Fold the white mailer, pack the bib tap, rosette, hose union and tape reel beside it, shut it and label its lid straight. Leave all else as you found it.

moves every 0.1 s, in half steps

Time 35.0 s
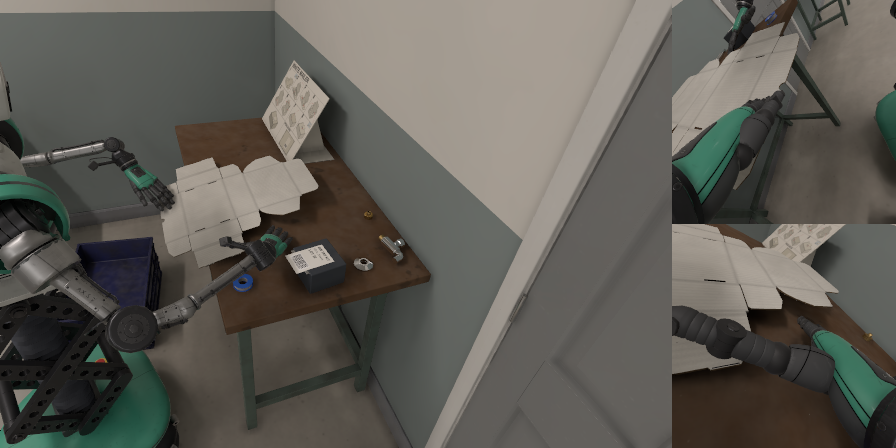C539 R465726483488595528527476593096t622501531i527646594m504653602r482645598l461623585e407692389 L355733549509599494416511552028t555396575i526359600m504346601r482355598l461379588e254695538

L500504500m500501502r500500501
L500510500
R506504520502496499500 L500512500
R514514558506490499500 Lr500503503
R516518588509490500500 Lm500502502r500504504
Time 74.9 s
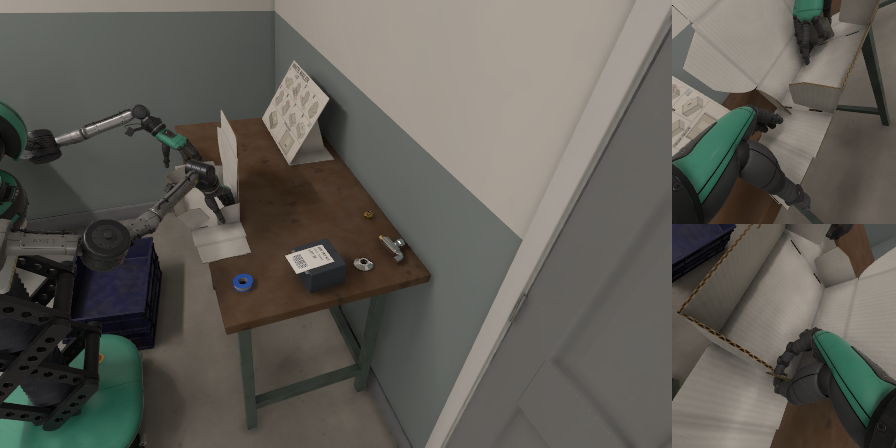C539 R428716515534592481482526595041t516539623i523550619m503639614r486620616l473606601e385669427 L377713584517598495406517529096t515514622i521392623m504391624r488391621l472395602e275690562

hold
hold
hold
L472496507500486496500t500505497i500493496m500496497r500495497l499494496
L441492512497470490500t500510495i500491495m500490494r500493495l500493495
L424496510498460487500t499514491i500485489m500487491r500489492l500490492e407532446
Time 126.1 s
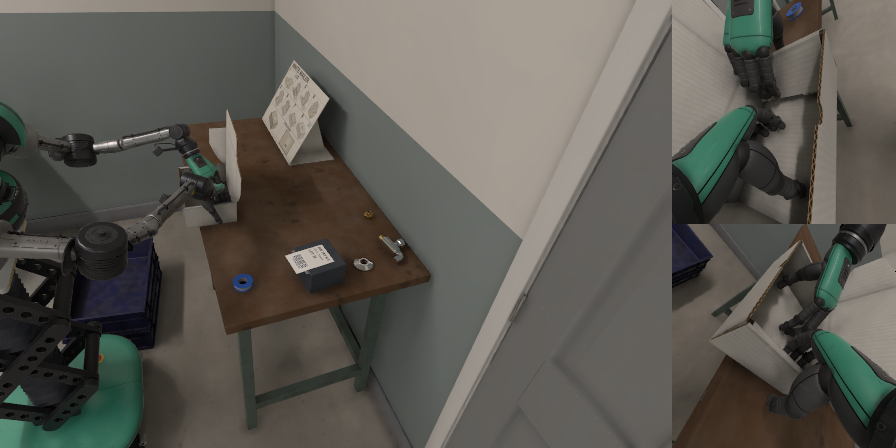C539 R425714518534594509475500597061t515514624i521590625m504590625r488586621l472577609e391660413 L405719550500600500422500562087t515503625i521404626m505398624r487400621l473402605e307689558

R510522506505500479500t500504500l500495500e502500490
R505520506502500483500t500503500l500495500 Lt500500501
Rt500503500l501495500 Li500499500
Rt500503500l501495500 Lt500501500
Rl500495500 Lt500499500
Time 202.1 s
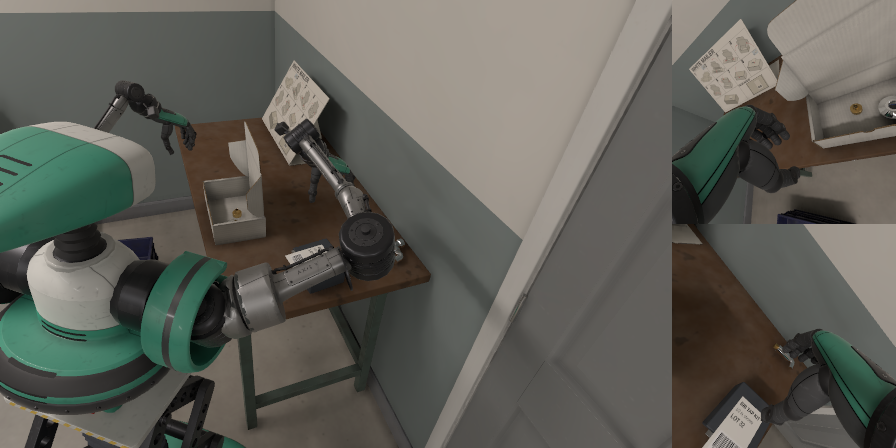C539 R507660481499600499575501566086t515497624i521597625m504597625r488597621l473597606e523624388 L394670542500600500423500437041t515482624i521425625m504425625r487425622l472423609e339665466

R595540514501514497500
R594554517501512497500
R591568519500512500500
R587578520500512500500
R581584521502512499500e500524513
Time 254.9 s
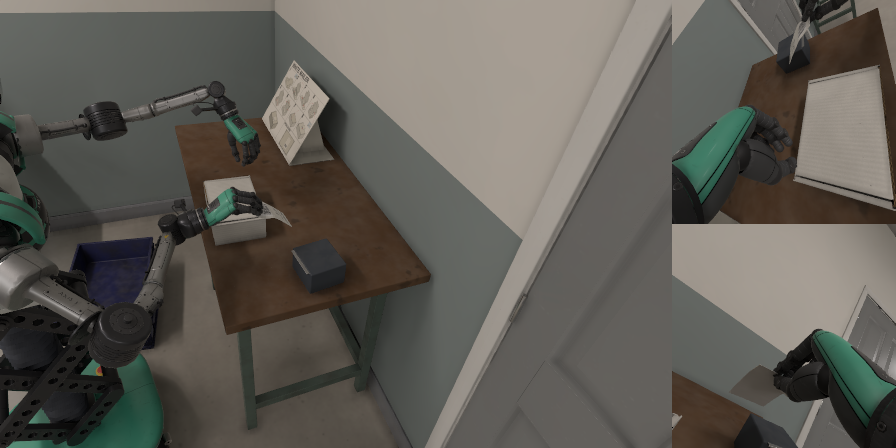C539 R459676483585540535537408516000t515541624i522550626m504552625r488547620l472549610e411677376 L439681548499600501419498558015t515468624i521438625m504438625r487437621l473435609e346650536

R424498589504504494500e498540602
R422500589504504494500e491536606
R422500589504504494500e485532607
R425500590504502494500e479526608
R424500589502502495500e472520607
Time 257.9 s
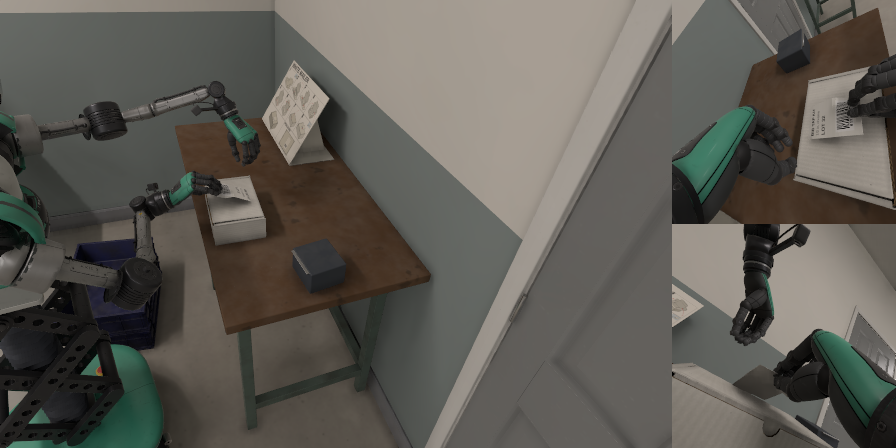C539 R425692522589534531532406511000t515541624i522550626m504552625r488547620l472549610e397693421 L439681548499600501419498558015t515468624i521438625m504438625r487437621l473435609e346650536

R492518497497500511500
hold
hold
hold
hold
hold
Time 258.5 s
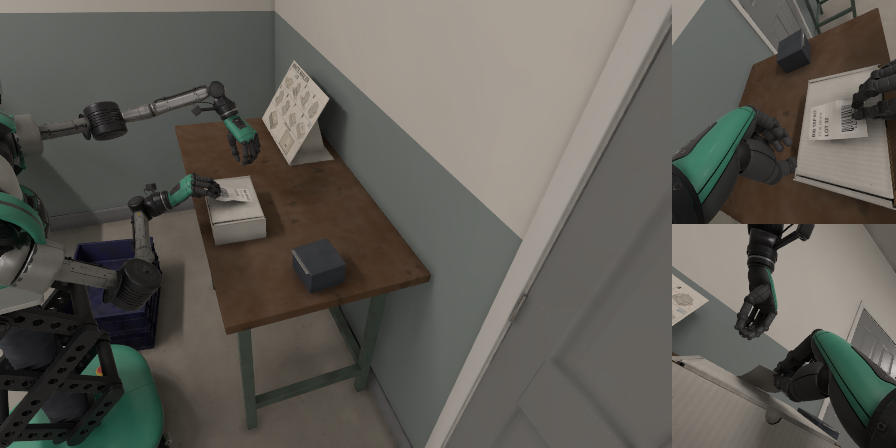C539 R424694521588537530535407512000t515541624i522550626m504552625r488547620l472549610e397694421 L439681549499600501419498558015t515468624i521438625m504438625r487437621l473435609e346649536

Rt503516494i498489495m500494497
R500498500
hold
hold
hold
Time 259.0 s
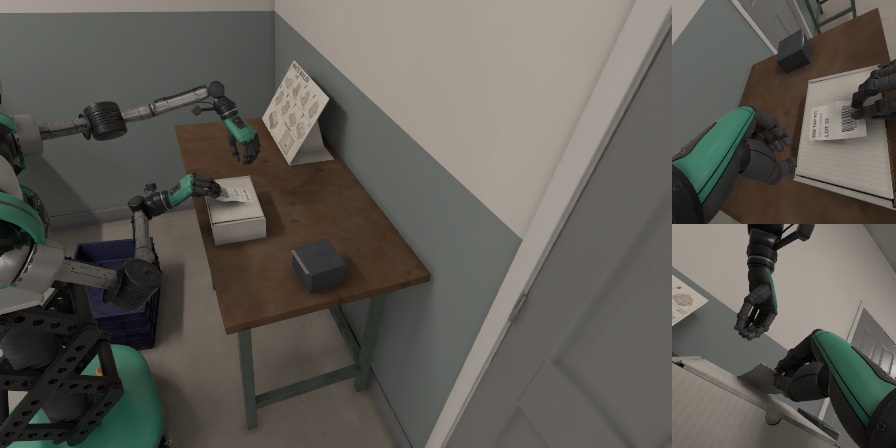C539 R424694521588537531535407512000t515541624i521551626m503552625r488547620l472549610e397694421 L439681548499600501419498558015t515468624i521438625m504438625r487437621l473435609e346649536

L508518460
L516536422
L513552408
R501498497 L508554424
L497556445e483542506
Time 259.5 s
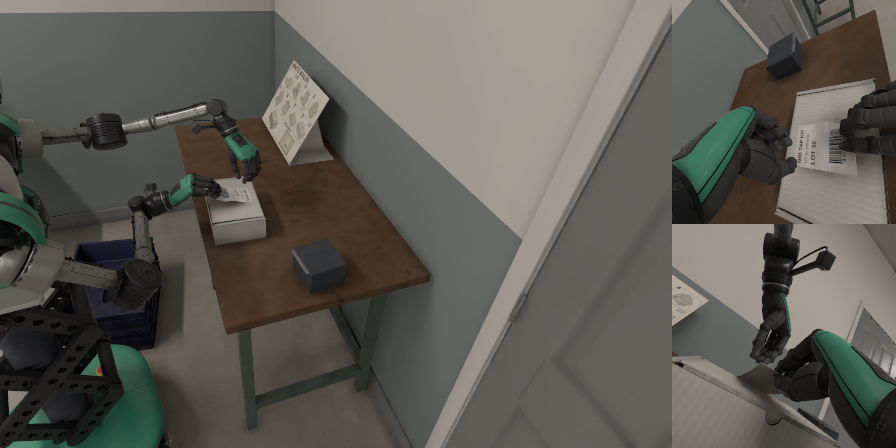C539 R424693521588537531535407512000t515541624i521551626m503552625r488547620l472549610e397694421 L441690533499600502419498558015t515468624i521438625m504438625r487437621l473435609e344659536

L492554466
L490542485
L495532496
R500500500 L500520500
L500518500t500501500
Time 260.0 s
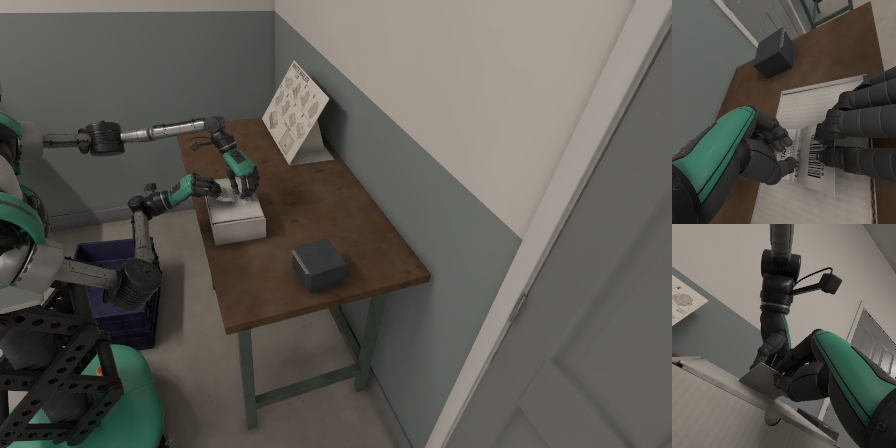C539 R424693521588537530535407512000t515541624i521551626m503552625r488547620l472549610e397694421 L440699529499600502419498558014t514467624i521438625m504438625r487437621l473435609e341665537

L500518500
L498516501
hold
Lm500498501
Li500497501
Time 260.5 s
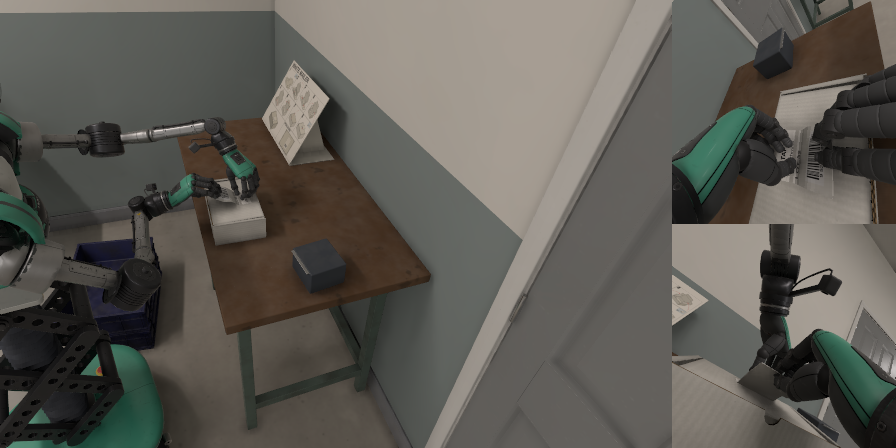C539 R424694521588537530535407512000t515541624i521551626m503552625r488547620l472549610e397694421 L440700528500600501419499558014t514468624i521440625m504439624r487437621l473435609e341666537

hold
Lt501501501i500496502m500497502
Rt501508498i499494498m501497499
Rt500501500i500499500m500499500 Li500495502
Rt500499500i500501500m500501500r500501500l500501500
Rt500498500i500501500m500502500r500502500l500502500 Li500494501m500497501
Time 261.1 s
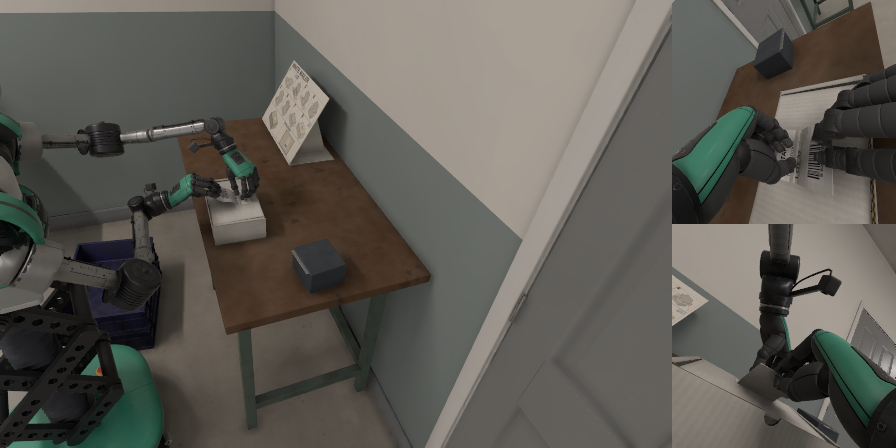C539 R424693521588537531535407512000t515539625i521551626m503553625r488548620l472550610e397694421 L440700528500600501419499558014t514468625i521440625m504439625r487437621l473435609e341666537

Rt500498499i500504500m500503499r500503500l500503500 Lt502502500m500496501
Rt501498499i500503499m500503499r500504500l500504500
Rt501492499i500512499m500508500r500508500l499512500 Li500494501
Rt501491500i500512500r500508500l500513500 Lt502503501
Rt501492500i500509500r499510501
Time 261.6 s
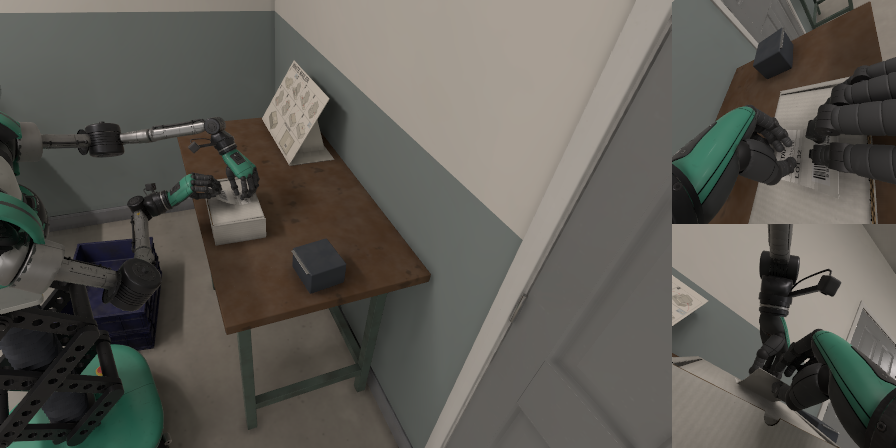C539 R424693521588537531535407512017t515529624i521562625m504561625r488557620l472563610e397694421 L440700528500600501419499558014t515468624i521439625m504438625r487437621l473435609e341666537

Rt501495500 Li500494502m500497502
hold
Lt502504501i500494502m500497502
Rt501500500r500501500 Li500493502
Rt501501500
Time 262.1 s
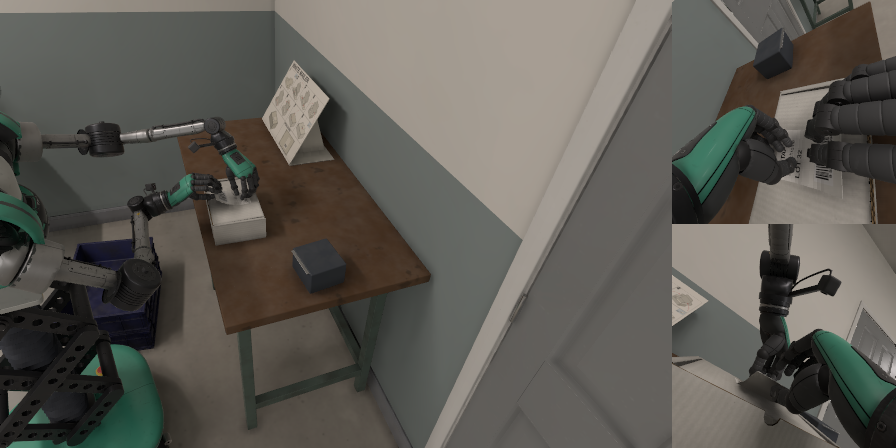C539 R424693521588537531535407512022t515526624i521563625m504562625r487563621l472565610e397694421 L440700528500600501419499558015t515468624i521439625m504438625r487437621l473435609e341666537

Rt501502500
Rt501503501 Lt502504501
R501498502t501503501
hold
Rt501502500 Li500492502
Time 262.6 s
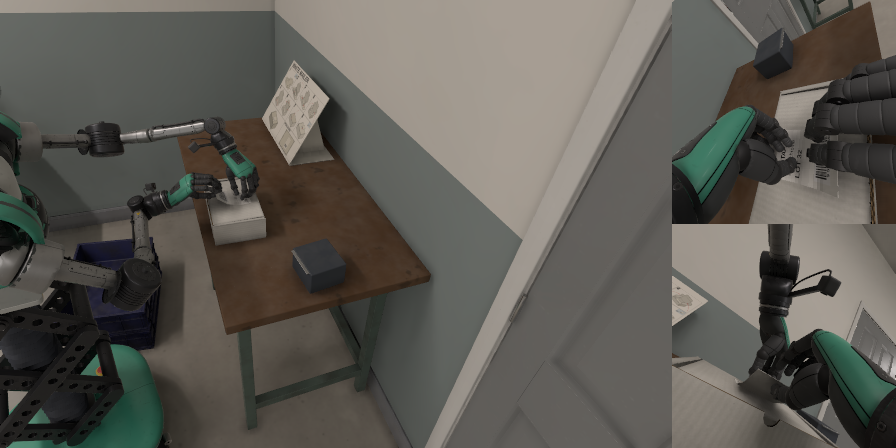C539 R424693521588537530535407512019t515529625i521563625m504562625r487563621l472565610e397694421 L440700528500600501419499558015t515468624i521439625m504438625r487437621l473435609e341666537

Rt501502500
Li500492501
hold
Rt501501499 Li500492501
Lt502504501m500496502
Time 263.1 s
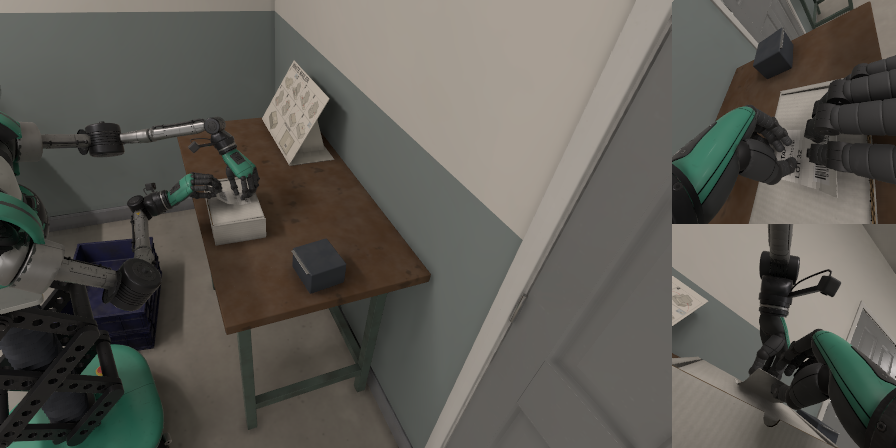C539 R424693521588537531535407512018t515530625i521563625m504562625r487563621l472565610e397694421 L440700529500600501419499558016t515468624i521436625m504438625r487437621l473435609e341666537

hold
R503502501 Li500495501
Lt501505500
Li501496501
hold
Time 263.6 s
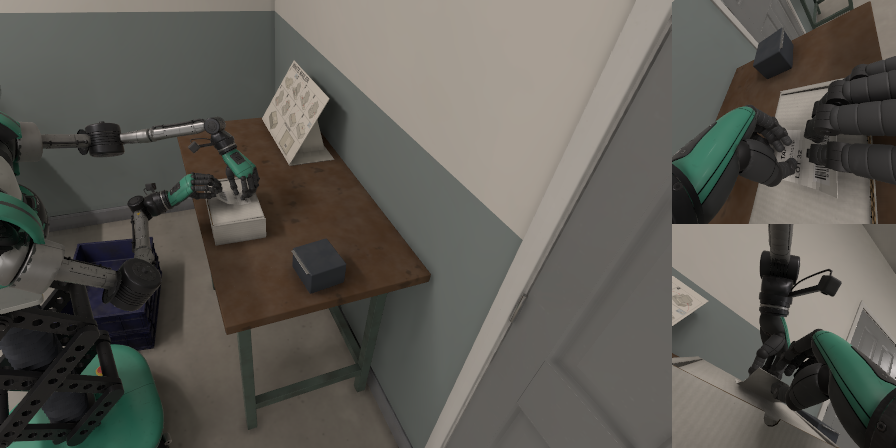C539 R424693521588537531535407512018t515530624i521563625m504562625r487563621l472565610e397694421 L440700529500600501419499558018t515470624i521436625m504438625r487437621l473435609e341666537

Lt501502500i500497501m500498501
Lt500495500i500502500m500501500
R501502502 Lt501490498i500505499m500502499
R498502501 Lt501486496i500507498m500503499
R493502499 Lt499503500i500501500m500498500
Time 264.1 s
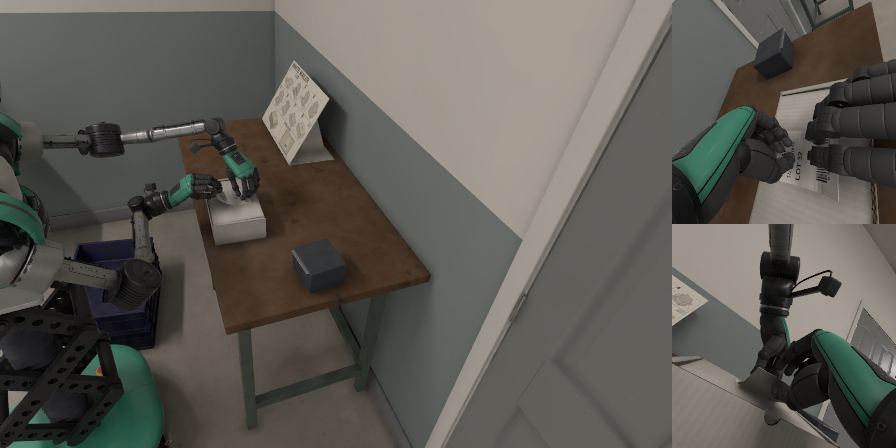C539 R424693521588537531535407512018t516530624i521563625m504562625r487563621l472565610e397694421 L441700528500600501419499558005t516460622i521440624m504441624r487437621l473435609e341666537

R487502496 Lt499507502i500499501
R484502495
Rt500501500 Li500498501m500497501
Rt499501500 Lm500499501
Li501498501
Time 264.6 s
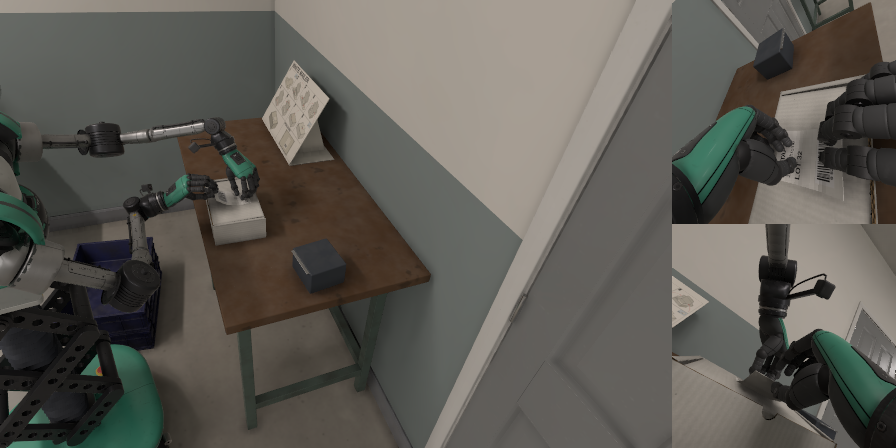C539 R421694520588537531535407512017t515531624i521563625m504562625r487563621l472565610e396694421 L440700528500600501419499558015t515468624i521439625m504438625r487437621l473435609e341666537

R501500502 L501500502500500500500t500501501
hold
Lt500501500
L500502500
hold
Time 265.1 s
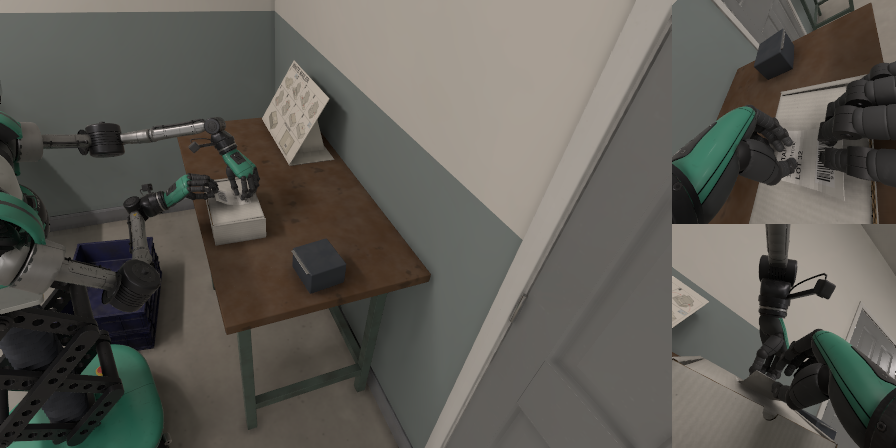C539 R421694520588537531535407512017t515531624i521563625m504562625r487563621l472565610e396694421 L440700528500600501419500558016t515469624i522438626m504438625r487437621l473435609e341666537

hold
Li499498500
R496500497 L500504500m499500500
R484500495 L499512503501500502500
R470500490 L499518503500500504500i500499501
R459496490 L498518505t500499500
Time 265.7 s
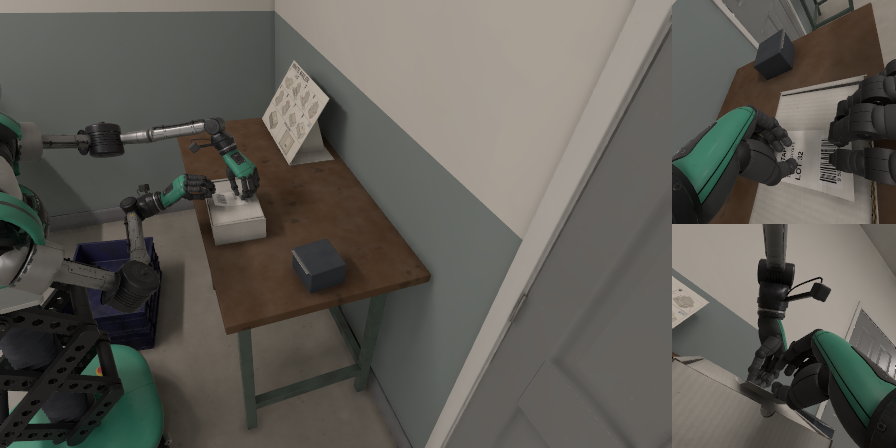C539 R419693520588537531535407512017t515531624i521563625m504562625r487563621l472565610e395695421 L440700528500600501419500558016t515469624i521438625m503438625r487437621l473435609e341666537

R454490485 L495518503m500499501
R453484479 L484518499
R458478466e505504484 L470518495
R468466442e511504465 L459518490m501499500
R479456423500500500500e503520440 L454518485
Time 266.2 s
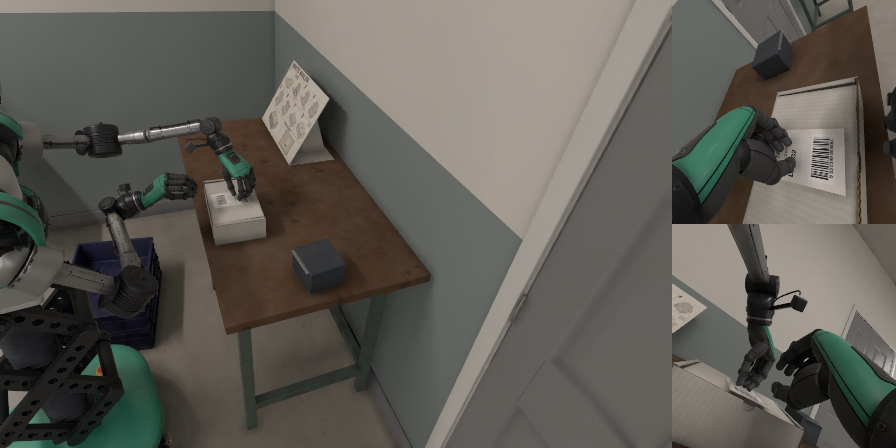C539 R407689512588537531535407512017t515531624i521563625m504562625r487563621l472565610e395697417 L437700527500600500419500558015t514466624i520436626m504437626r487437621l473435609e337668540

R490450411e494532422 L448518482t502503501i501501500m501500500
R498454418e497522429 L446518483
R501470450 L446518483i502503499m500501500
L452518484t502504501i502504499
R500500500 L461518491i501505498
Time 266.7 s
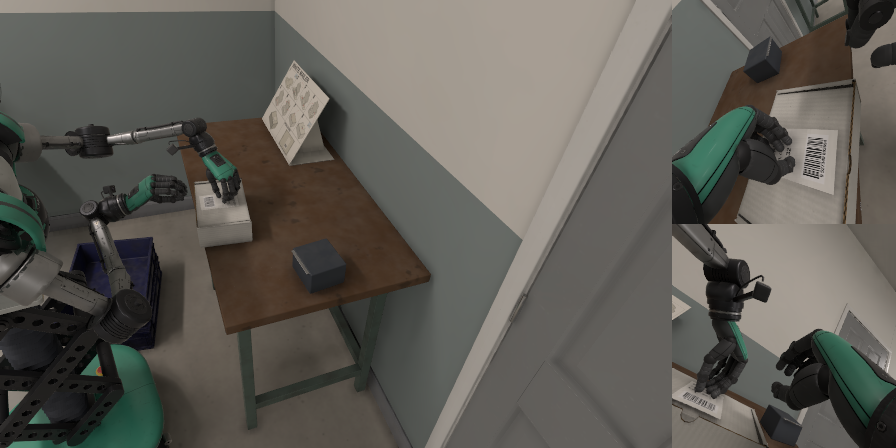C539 R406680496587537531535407512017t515531624i521563625m504562625r487563621l472565610e395701404 L425700523500600501418500558015t514467624i521436626m504438625r487437621l473435609e327673546

L472508494t502505501
L483484498i500503499
L493466499i500501500
L498468501t500499500i499499501
Lt499498500
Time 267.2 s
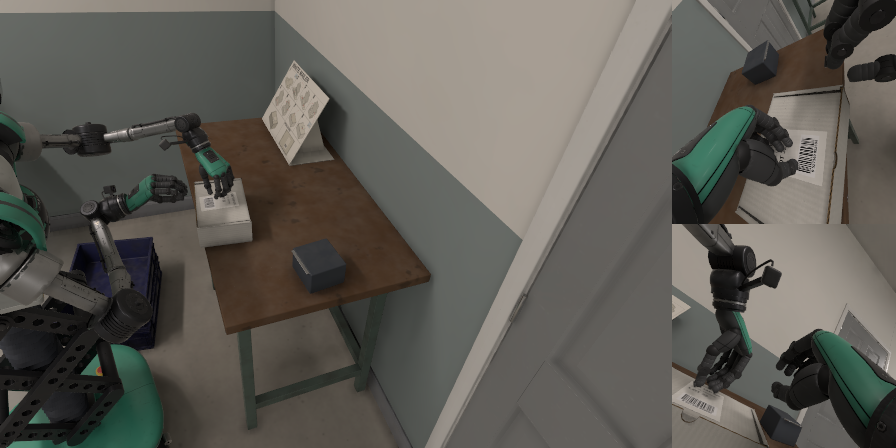C539 R406680496588537531535407512017t515531624i521563625m504562625r487563621l472565610e395701404 L421696522499600501419498558017t516471625i521439625m504438625r487437621l473435609e325672547

L499498498
hold
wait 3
R499500498 L502500499
hold
hold
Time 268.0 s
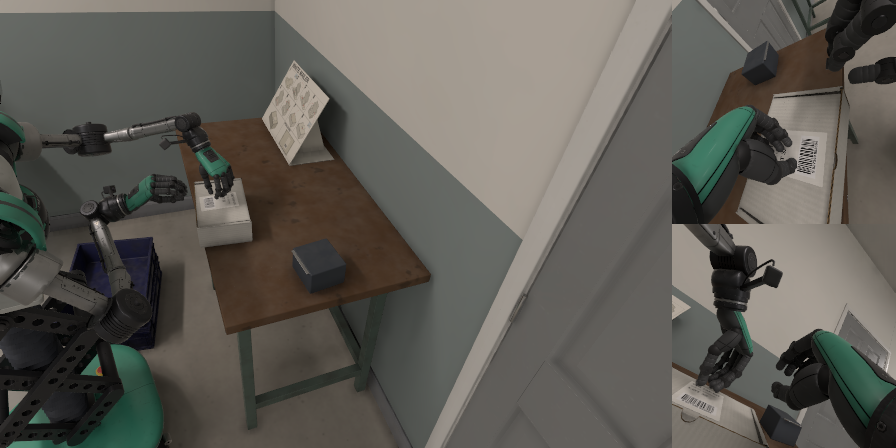C539 R406680496588537531535407512017t515531624i521563625m504562625r487563621l472565610e395701404 L422696522498600501419498558016t515469625i521438625m504438625r487437621l473435609e326672547

hold
R504478487t500495500i500505500m500505500r500505500l500505500 L498464521t500503500i500496500m500496500r500497500l500497500
R510456472t500489500i500510500m500511500r500510500l500509500 L497430547t500508500i500491500m500491500r500491500l500491500
R513442464t500485500i500515500m500514500r500514500l500513500 L494414566t500513500i500486500m500486500r500486500l500488500
R511446465t500483500i500517500m500515500r500516500l500515500 L490426573t500517500i500484500m500485500r501485500l500486500
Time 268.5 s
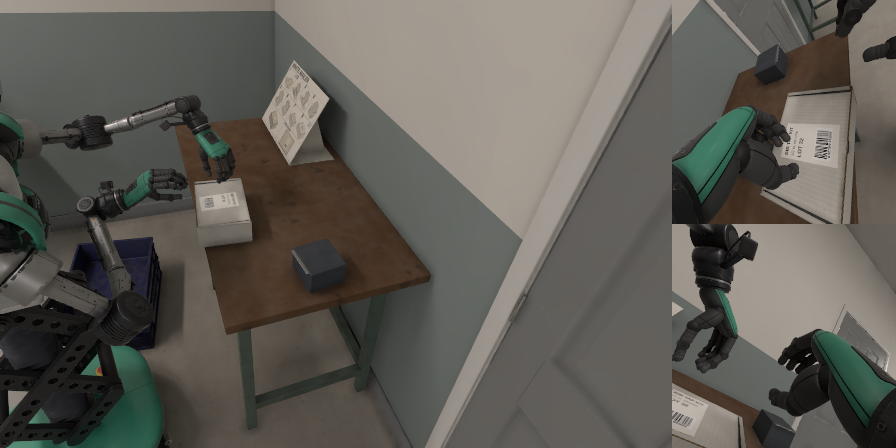C539 R408672491587537531535407513042t515519624i521575625m504575625r487575621l472577610e397700401 L421683531498600501419498558038t515479625i521426626m504426625r487426622l473425609e326667549

R507464478t500486500i500513500m500514500r500514500l501512500 L486434582t500516500i500485500m500485500r501487500l500485500
R503486492 L482438588r500490500l500490500
Rl500504499 L478448592
R500500500 L476458589l500499500
Re505494502 L485476557e496472509
